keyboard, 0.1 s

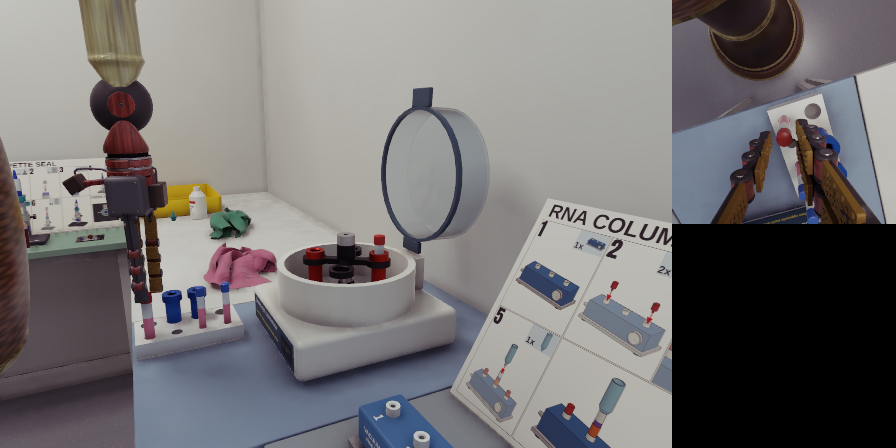R -307 266 675, 0 100 0, -15 0 99, 28. Base. Camera 1204, 0 24 97, 100 1 0

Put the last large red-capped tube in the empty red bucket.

> f1 w1 x14
